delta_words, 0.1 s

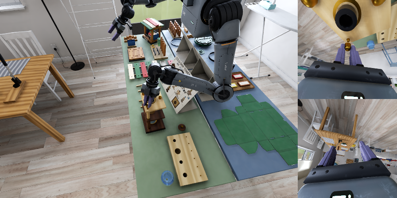R -302 507 1043, -70 71 -10, 41 29 -86, 74. L -30 649 480, -22 90 -37, 86 0 -51, 19. Base. Camera 974, -3 78 62, 100 3 0

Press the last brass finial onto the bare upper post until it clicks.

R right 0 L down 5 tipaway 0 close 19 B500500500
